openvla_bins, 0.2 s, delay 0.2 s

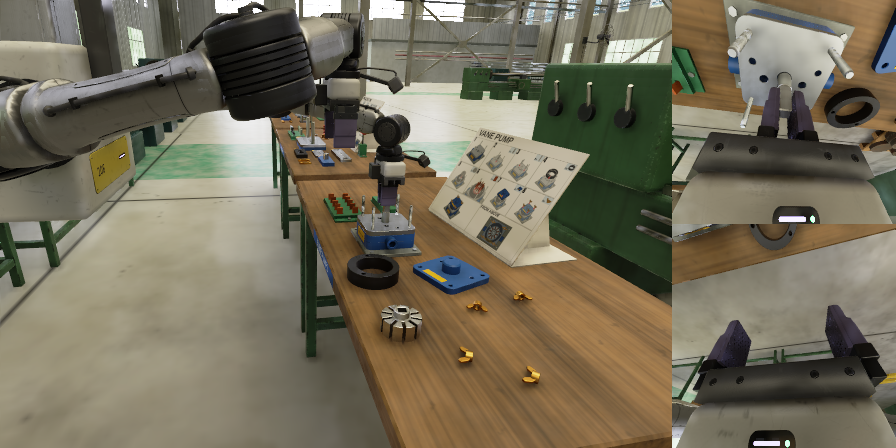R 6 -165 780, -2 93 36, 17 36 -92, 94. L 129 -62 1051, -3 93 36, 19 36 -91, 14. Camera 1256, 2 -93 -36

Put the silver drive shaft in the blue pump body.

128 128 128 128 128 128 255 127 132 129 128 128 128 1
